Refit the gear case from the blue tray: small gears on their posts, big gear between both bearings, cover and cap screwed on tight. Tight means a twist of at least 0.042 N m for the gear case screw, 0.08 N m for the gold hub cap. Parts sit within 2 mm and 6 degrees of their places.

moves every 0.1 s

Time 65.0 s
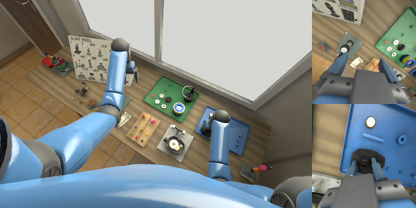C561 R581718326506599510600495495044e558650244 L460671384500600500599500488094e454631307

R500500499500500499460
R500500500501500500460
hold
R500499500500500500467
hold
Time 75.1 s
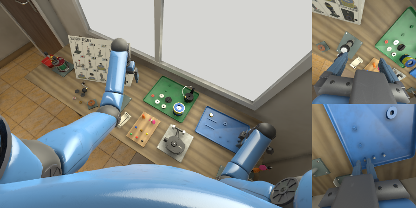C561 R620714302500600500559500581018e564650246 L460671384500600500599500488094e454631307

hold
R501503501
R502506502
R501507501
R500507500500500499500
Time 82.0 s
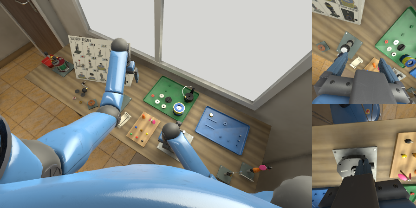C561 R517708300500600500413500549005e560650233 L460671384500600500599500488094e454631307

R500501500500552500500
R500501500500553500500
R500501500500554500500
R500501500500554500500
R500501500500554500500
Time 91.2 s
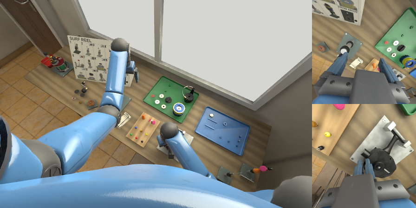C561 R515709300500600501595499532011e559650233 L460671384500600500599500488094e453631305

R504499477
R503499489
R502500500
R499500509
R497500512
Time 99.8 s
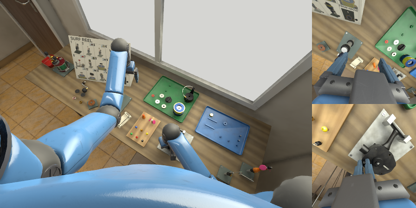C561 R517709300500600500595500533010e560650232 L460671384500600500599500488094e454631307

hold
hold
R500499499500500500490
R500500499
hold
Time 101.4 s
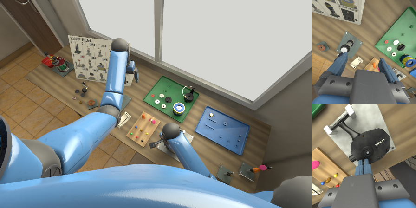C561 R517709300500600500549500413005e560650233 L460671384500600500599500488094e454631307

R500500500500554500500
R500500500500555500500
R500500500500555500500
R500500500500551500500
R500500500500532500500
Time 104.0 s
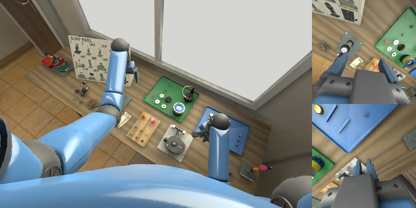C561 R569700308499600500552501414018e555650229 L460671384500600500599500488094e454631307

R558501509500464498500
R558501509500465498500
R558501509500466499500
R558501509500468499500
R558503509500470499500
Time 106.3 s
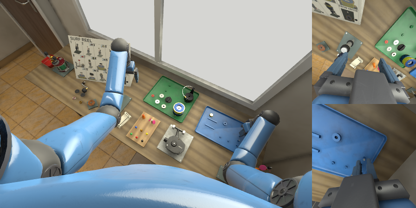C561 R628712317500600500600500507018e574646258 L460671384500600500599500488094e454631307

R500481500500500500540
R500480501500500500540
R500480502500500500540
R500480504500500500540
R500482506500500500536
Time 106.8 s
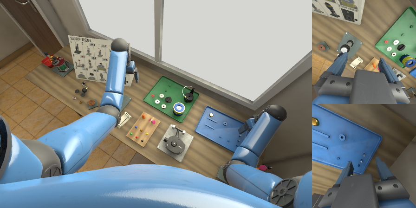C561 R628700318501600500600499507076e575646259 L460671384500600500599500488094e454631307

R500487506
R499493505
hold
hold
R500500500
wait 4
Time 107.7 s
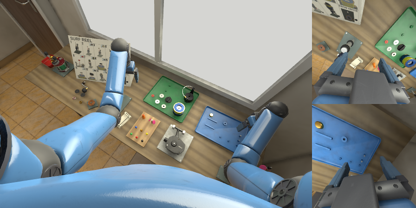C561 R628697320500600500600500507094e575646260 L460671384500600500599500488094e454631307

R499503497500489500460
R498507494500477500460
R497512490500469500460
R496516487500464500500
R495518486500460500500
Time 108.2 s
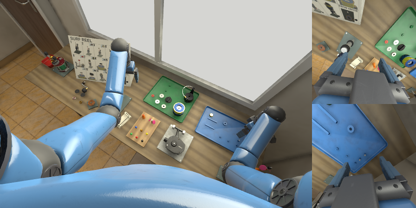C561 R627702316500600500587500549084e573647257 L460671384500600500599500488094e454631307

R495519486500459500460
R495519488500460500460
R496519490500462500463
R498514493500467500500
R499509496500474500500
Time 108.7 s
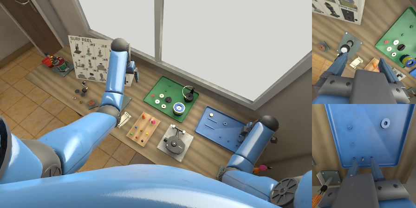C561 R625712310500600500532500595031e570648252 L460671384500600500599500488094e454631307

R499504499500485500500
hold
hold
hold
R500500500500500500500
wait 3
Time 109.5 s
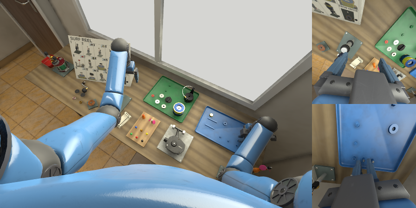C561 R624714310500600500519500598018e570648252 L460671384500600500599500488094e454631307

R500502499
R500506498
R500507499
R500507500
R500506500
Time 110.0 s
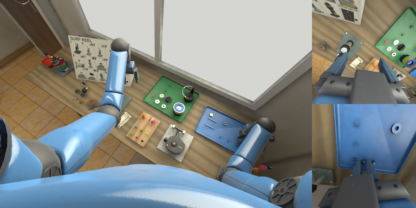C561 R624717310500600500519500598018e570648252 L460671384500600500599500488094e454631307

R500504500
hold
R500501499
R500501499500500500482
hold
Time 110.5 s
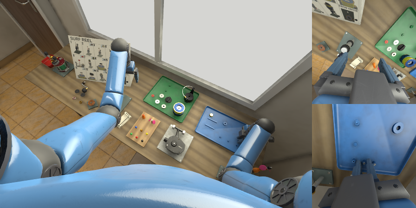C561 R625718310500600500519500598018e570648252 L460671384500600500599500488094e454631307

hold
R500499500
hold
hold
hold
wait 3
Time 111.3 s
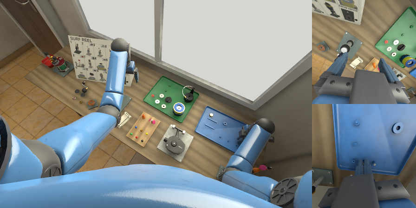C561 R625718310500600500519500598005e570648252 L460671384500600500599500488094e454631307

R500496500
R499490500500499500500
R498482499500493500500
R496475499500486500500
R485470497500481500500
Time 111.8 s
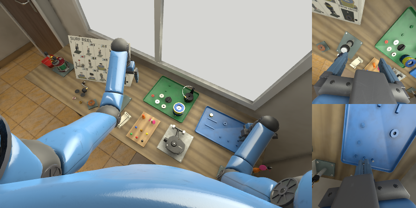C561 R623709309500600500504500600005e569649251 L460671384500600500599500488094e454631307

R473469495500478500500
R460474492499475500500
R450481490499473500500
R446488488500472500500
R444494488500470501500
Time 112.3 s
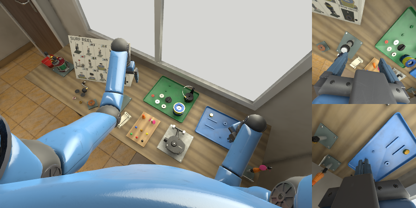C561 R598698304501600500456501590005e557650239 L460671384500600500599500488094e454631307

R444497488500469501500
R444498489500469501500
R444499489500469501500
R444499488500469501500
R443499488500470501500
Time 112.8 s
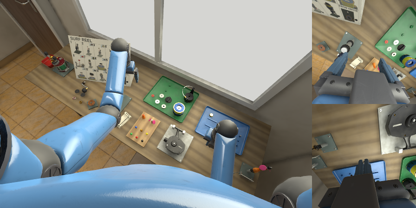C561 R568696298501600500413501550005e552649221 L460671384500600500599500488094e454631307

R443500489500472501500
R444501489500474501500
R445503488500476501500
R450506489500480501500
R458510492499484501500
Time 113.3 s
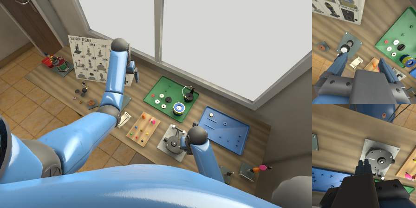C561 R539698292501600500400501507005e563647215 L460671384500600500599500488094e454631307

R472515495499490501500
R485518497
R494515498
R498510499
hold
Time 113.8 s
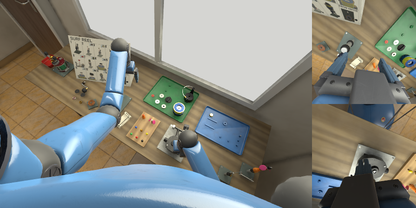C561 R533705290500600500400500502005e565648217 L460671384500600500599500488094e454631307

R500501500
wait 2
R500502500
R500504500
R500504500
R500503500
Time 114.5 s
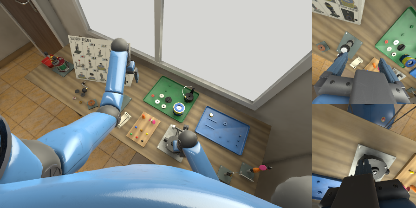C561 R533707290500600500400500502005e565648218 L460671384500600500599500488094e454631307

R500503500
R500503500
R500502500
R500501500
R500501500
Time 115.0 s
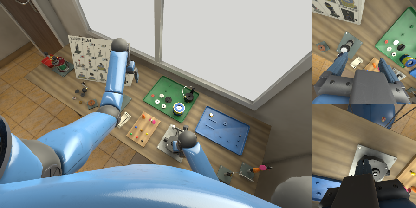C561 R533708290500600500400500502005e565648218 L460671384500600500599500488094e454631307

hold
hold
R500500500
R500501500501504500500
R500501500501522500500
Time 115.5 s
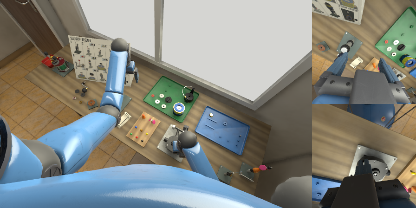C561 R533708290500600500400500504005e566647217 L460671384500600500599500488094e454631307

R500501500500542500500
R500501500500551500500
R500501500500553500500
R500501500500554500500
R500501500500554500500
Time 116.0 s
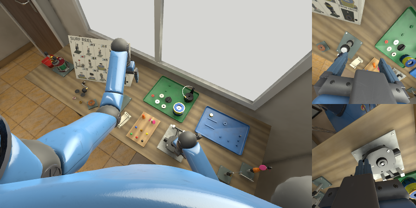C561 R533708290501600500442500582005e566648218 L460671384500600500599500488094e454631307

R500501500500553500500
R500501500500553500500
R500501500500554500500
R500501500500554500500
R500501500500553500500
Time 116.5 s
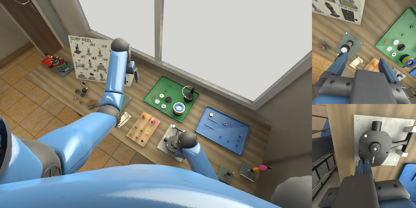C561 R533708290500600499539500592005e565648218 L460671384500600500599500488094e454631307

R500501500500549500500
R500501500501531500500
hold
R500501500500502500500
hold
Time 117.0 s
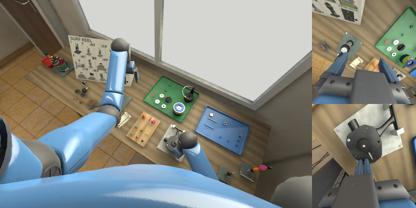C561 R533708290500600500576500565005e566647217 L460671384500600500599500488094e454631307

R500501500500500500510
R500501500500500500505
hold
hold
hold
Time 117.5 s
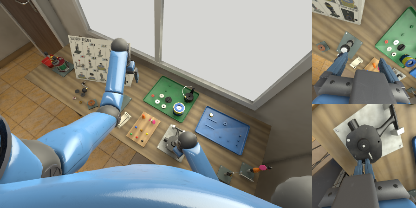C561 R533709290500600500576500564010e566647217 L460671384500600500599500488094e454631307

hold
R500500499
R503501496
R507501492
R508501495
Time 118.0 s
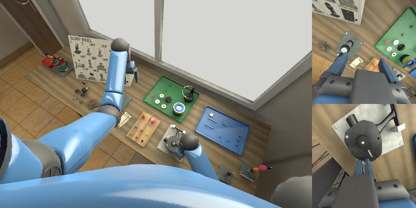C561 R535709288500600500576500565010e566647215 L460671384500600500599500488094e454631307

R507500500
R500500506
R495500512
R491500517
R490500516
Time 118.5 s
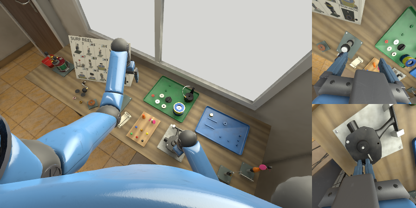C561 R533709292500600499576501565011e565648219 L460671384500600500599500488094e454631307

R490500508
R491499498
R499500490
R506500486
R510500483
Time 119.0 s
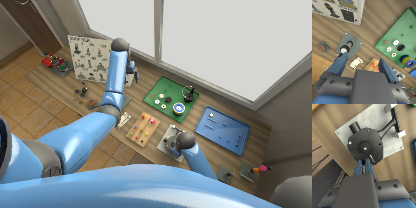C561 R532709289500600501576499565011e566648217 L460671384500600500599500488094e453631306

R510499484
R510499492
R509500502
R501500510
R493500514
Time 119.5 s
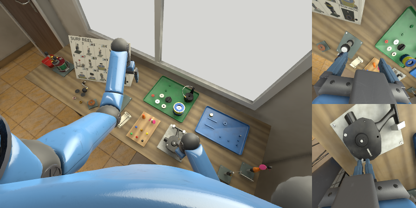C561 R535709290500600499576500565011e566647216 L460670385500600500599500488094e454631308

R490499518
R491500516
R490500507
R491499498
R499500490
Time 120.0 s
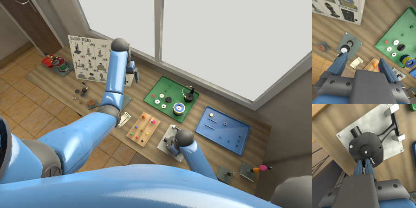C561 R530709292500600500576500565011e565648220 L460671384500600500599500488094e454631306

R506500486
R510500483
R510500484
R510500492
R509500502
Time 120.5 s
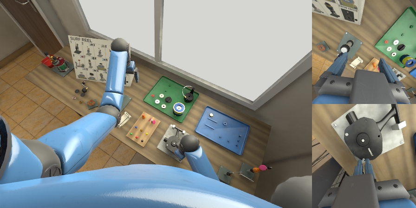C561 R535709287500600500576500565010e567646214 L460671384500600500599500488094e454631307

R501499510
R494500513
R490500517
R490500516
R490500508
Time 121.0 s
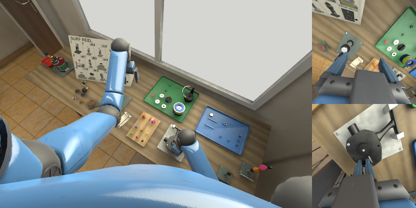C561 R532709293500600499576501565010e564648220 L460671384500600500599500488094e454631307

R491499499
R499500490
R506500486
R510500482
R510499484
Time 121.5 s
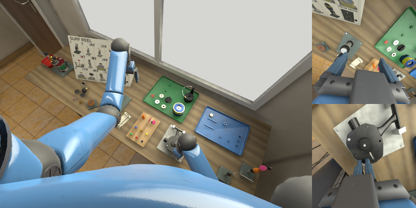C561 R533709288500600501576499565011e566647216 L460671384500600500599500488094e453631306

R510499493
R509500502
R501500509
R494500513
R491500517
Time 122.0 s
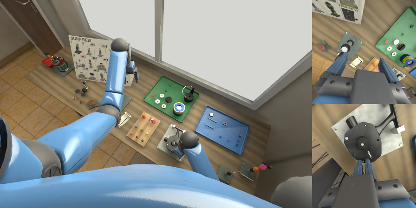C561 R534709291500600499576501565011e565647217 L460671385500600500599500488094e454631307

R490500516
R490499508
R490499500
R494500496
hold
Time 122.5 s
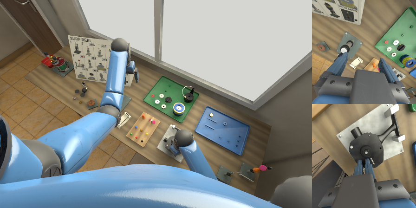C561 R529709292500600500576500565010e565648220 L460671384500600500599500488094e453631306

R499500497
hold
R501500496
R505500492
R510500486
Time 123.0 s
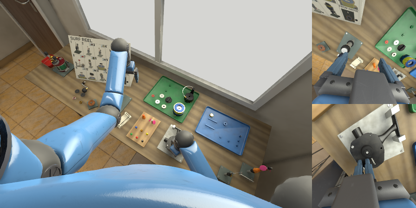C561 R530709292499600502576500565010e566648219 L460671384500600500599500488094e454631306

R514500481
R518501477
R523501480
R517500492
R504499505
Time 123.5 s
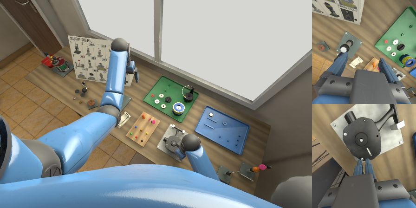C561 R535709288499600501576500565011e566646214 L460671384500600500599500488094e453631307

R494499513
R487500518
R484500522
R488500510
R491499499
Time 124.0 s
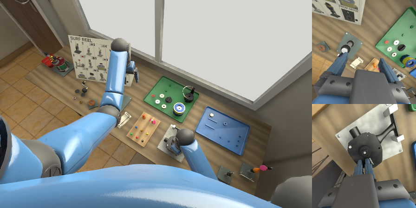C561 R531709292500600499576500565010e565648220 L460671384500600500599500488094e454631306

R500500490
R507500486
R512500481
R516500477
R514499488
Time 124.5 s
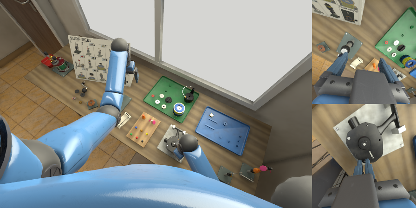C561 R534709287500600501576499565010e567647214 L460671384500600500599500488094e454631306

R511500498
R502500509
R493500514
R487499519
R483499522
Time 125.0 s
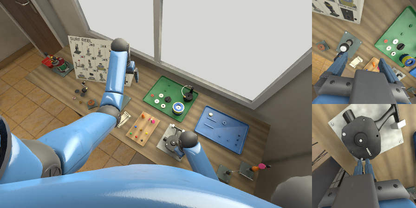C561 R535709290503600496576501565011e564648219 L459670385500600501599500488094e452631309

R479500520
R482501509
R495500494
R506499487
R512500481
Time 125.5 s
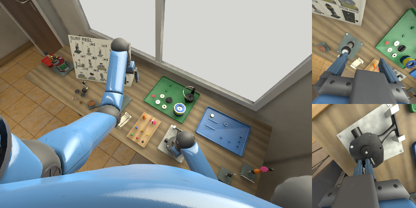C561 R531709290500600501576500565010e567648217 L460672383500600499599500488094e455631305

R515500477
R510500486
R505500497
R498500506
R493500510
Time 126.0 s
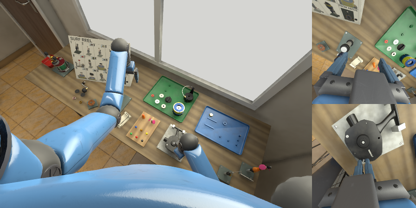C561 R534709289500600500576500565010e566647216 L460671384500600500599500488094e453631307

R494500507
hold
hold
R501499498500500500490
hold
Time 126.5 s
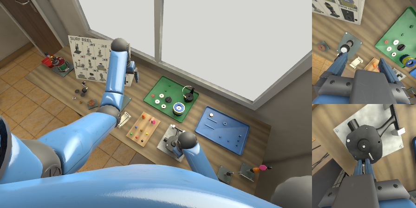C561 R533709290500600500576500564010e565647218 L460671384500600500599500488094e453631307

R500500500
hold
hold
hold
hold
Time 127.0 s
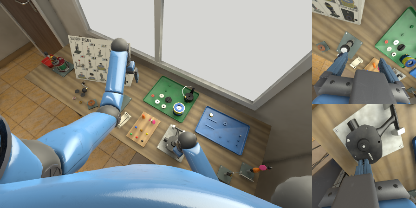C561 R533709290500600500576500564005e566647217 L460671384500600500599500488094e454631307

hold
hold
R500499500500523500500
R500499500500546500500
R500499500500554500500
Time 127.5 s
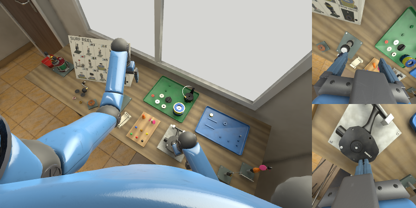C561 R533709290500600500597500525005e566647217 L460671384500600500599500488094e454631307

R500499500500555500500
R500499500500555500500
R500499500500554500500
R500499500501554500500
R500499500501554500500
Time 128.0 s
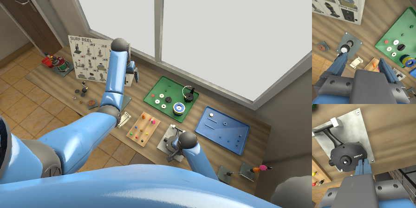C561 R533709290500600500571500429005e566647217 L460671384500600500599500488094e454631307

R500499500500554500500
R500499500500555500500
R500499500500555500500
R500500500500551500500
R500500500500532500500
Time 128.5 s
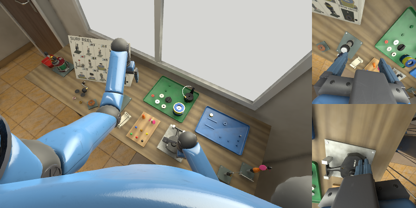C561 R533709290500600500481500402005e566647217 L460671384500600500599500488094e454631307

hold
hold
hold
R500500500500500500510
R500500500500500500509
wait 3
